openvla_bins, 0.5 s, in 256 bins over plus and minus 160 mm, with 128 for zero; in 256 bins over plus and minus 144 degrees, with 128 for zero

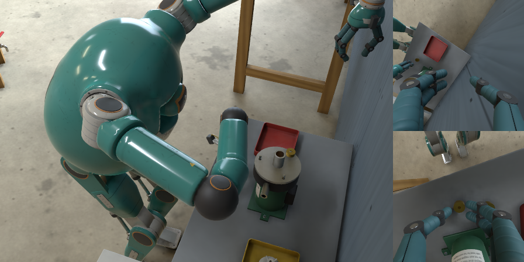R 98 135 1334, 0 69 72, 57 -59 57, 25, tips 0 -21 145, 12 21 146, -12 21 146. L 423 -209 1195, 0 68 73, 98 -12 12, 41, tips 0 30 145, 12 -29 146, -12 -29 146. Base. Camera 1098, 1 -69 -73

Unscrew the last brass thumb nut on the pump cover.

129 73 69 128 128 128 62 128 127 129 128 128 129 128 129 129 128 128 128 128 128 128 84 128 128 128 128 128 128 128 128 128 128 128 128
